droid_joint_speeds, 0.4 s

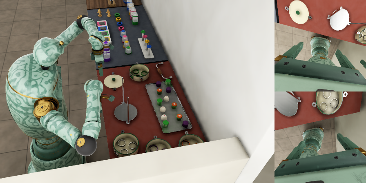R joints 112 60 -73 137 -114 130 -146, 343 -228 1030, 0 0 -100, 0 -100 0, 110. L joints 129 29 -86 111 -102 119 -136, 403 86 1094, 0 0 -100, 0 -100 0, 110. Torso joints 244. Base. Camera 327 -1158 2134, 17 68 -71, 97 -23 2

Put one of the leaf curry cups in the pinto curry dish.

[0.06, -0.01, -0.03, -0.11, -0.04, 0.05, -0.02, 0.38, 0.00, 0.00, 0.00, 0.00, 0.00, 0.00, 0.00, 0.00, 0.000, 0.000, 0.000, 0.000]
